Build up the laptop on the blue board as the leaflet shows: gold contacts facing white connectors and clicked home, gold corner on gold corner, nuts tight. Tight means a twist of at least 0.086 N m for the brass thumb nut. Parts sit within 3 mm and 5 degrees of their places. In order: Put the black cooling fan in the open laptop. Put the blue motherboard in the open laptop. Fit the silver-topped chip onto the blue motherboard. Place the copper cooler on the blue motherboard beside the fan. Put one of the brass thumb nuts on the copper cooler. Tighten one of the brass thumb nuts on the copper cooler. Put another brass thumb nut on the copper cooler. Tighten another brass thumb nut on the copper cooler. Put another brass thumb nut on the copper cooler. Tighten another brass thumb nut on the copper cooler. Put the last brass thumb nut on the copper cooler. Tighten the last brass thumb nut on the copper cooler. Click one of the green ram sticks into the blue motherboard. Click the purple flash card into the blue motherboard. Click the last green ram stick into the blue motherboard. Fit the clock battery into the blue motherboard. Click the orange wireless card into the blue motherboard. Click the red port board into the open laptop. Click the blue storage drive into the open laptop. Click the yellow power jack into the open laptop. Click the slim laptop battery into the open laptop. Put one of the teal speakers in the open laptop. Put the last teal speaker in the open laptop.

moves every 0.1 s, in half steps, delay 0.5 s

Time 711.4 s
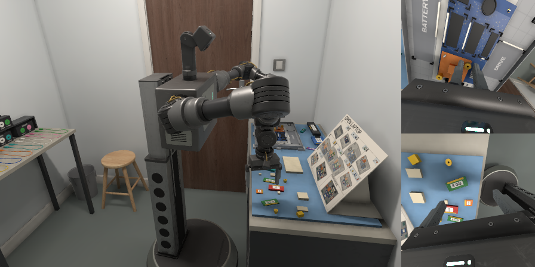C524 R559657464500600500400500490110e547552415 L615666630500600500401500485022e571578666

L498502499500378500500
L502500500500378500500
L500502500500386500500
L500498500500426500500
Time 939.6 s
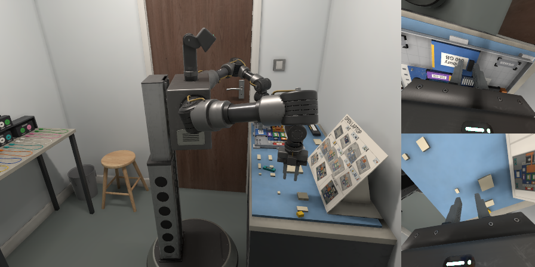C524 R589656472500600499593500463031e569562418 L594669635502600505516495599022e557572670

L497530464
R504504494 L497534464
hold
R504504496 L504500496500500500510
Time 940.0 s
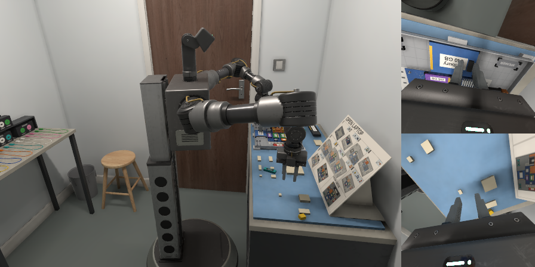C524 R588656471500600500593499463031e569562418 L593671633501600506517494598022e559572669

hold
hold
R500498498 L498502494
R500498504 L496502502498500500490
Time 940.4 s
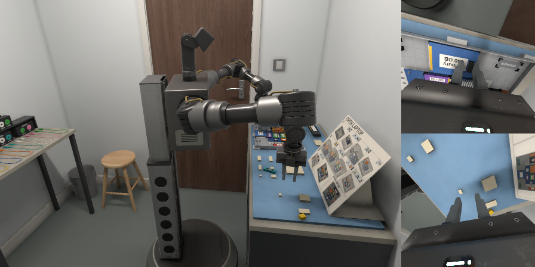C524 R588656470501600500593499463031e569563418 L593671633501600505517495598021e558573669

R502498506 L496502506
hold
L500500500500500500500 B500500500
hold
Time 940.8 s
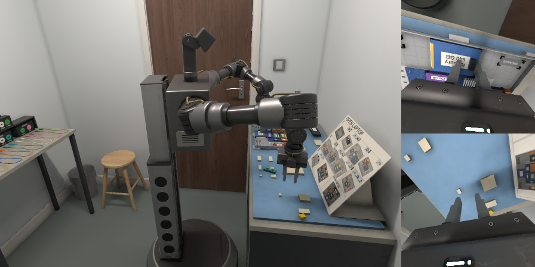C524 R588657469500600500593500462031e568563418 L595671632501600506517494598031e559573669

R498500498 L500500498
L500500498
L500500500
hold
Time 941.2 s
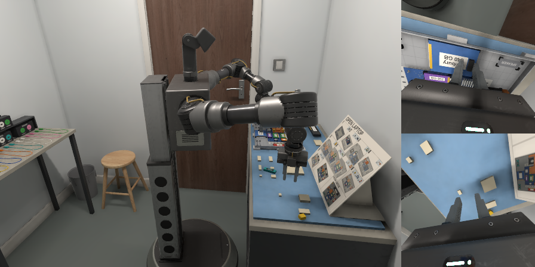C524 R588657470500600500593500463031e569562418 L594671633501600505517495598022e558573670

hold
hold
hold
R500502494500488500503 L500500500500500500516
